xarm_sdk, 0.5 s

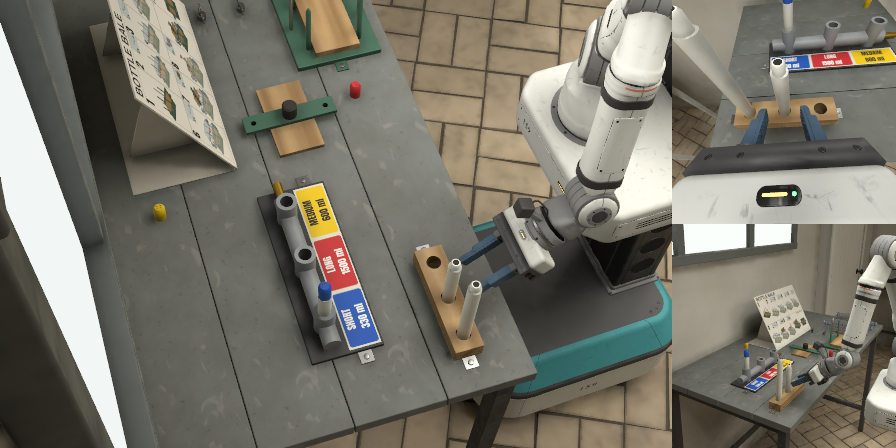R 415 249 89, 80 -2 -60, -2 -100 0, 46. Base. Camera 937 976 1617, -19 -49 -85, -94 34 1
arm.set_servo_cartesian([415.0, 249.2, 89.5, 179.8, -53.3, -0.9])
arm.set_gripper_position(353)
base.move(0.0, 0.0, 0.0)

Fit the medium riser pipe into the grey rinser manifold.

arm.set_servo_cartesian([431.1, 248.7, 83.2, 179.8, -53.2, -0.9])
